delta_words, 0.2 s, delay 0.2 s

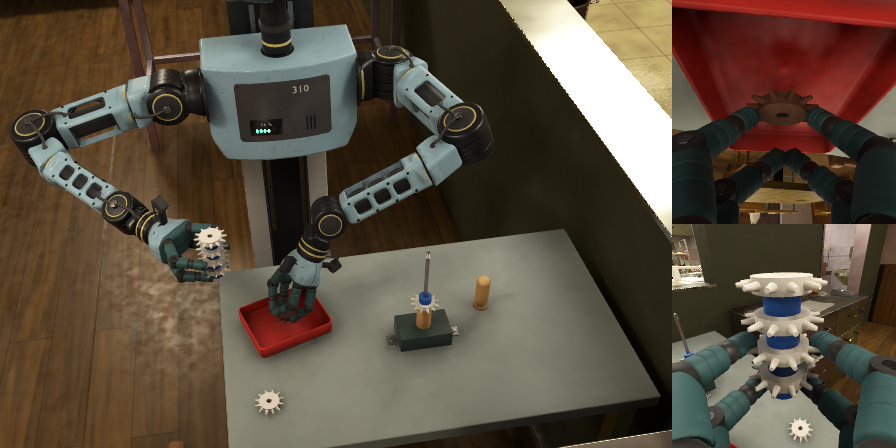R -239 929 971, 81 3 -59, -59 1 -81, 40, tips 19 -28 130, 19 28 130, -19 17 130, -19 -18 131. L -140 1151 1064, -45 85 -28, 52 0 -85, 33, tips 19 24 131, 19 -26 132, -19 -5 128, -19 8 129. Base. Camera 1200, -2 66 75, 100 3 0

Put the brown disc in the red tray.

R right 0 close 15t499515496i501473491m501485494r501515495 L down 20 tipaway 0 close 15t500489497i500518495m500504498r500496498 B500500500
